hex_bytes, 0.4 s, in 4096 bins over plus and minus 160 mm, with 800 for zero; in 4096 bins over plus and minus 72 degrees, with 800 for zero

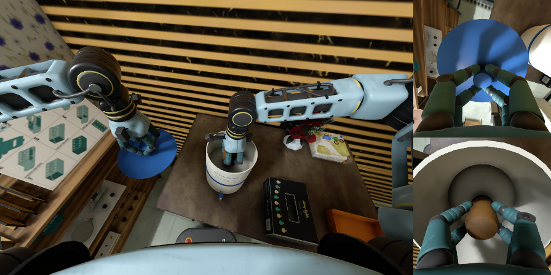R 87 445 256, 0 100 0, -5 0 100, 30, tips 20 -23 130, 19 23 131, -19 23 131, -19 -23 131. L -182 340 225, 0 100 0, 100 0 3, 7, tips 19 12 130, 19 -11 130, -19 -7 130, -19 7 130. Base. Camera 641, 0 79 61, 100 0 0

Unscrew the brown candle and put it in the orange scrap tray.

8018047FC7FF7F82A0DD9800800800800800800800800800800800800800800800800800800FFF800800800800800800800800800800800800800800800
